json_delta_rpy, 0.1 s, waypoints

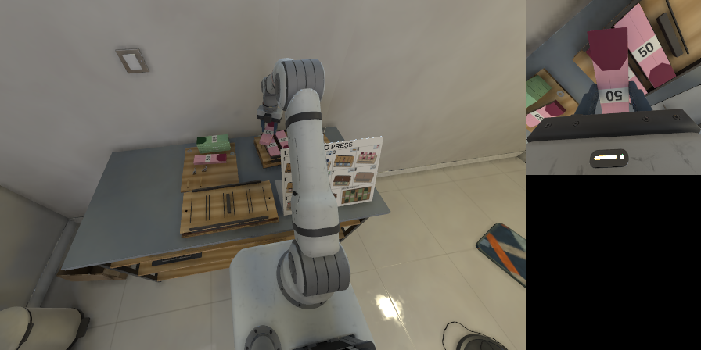R 708 -23 155, 0 1 -100, -46 -89 -1, 49. Base. Head -10 53. Camera -3 137 755, 59 -11 -80, -18 -98 0

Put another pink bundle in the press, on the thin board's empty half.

{"arm": {"position": {"x": -1.2, "y": -85.7, "z": 0.2}, "rotation": {"roll": -0.6, "pitch": 0.0, "yaw": 21.2}, "grip": 0.43}, "base": {"forward": 0.5, "left": 0.0, "turn_left": 0.0}, "head": {"pan": 0.2, "tilt": -0.1}}
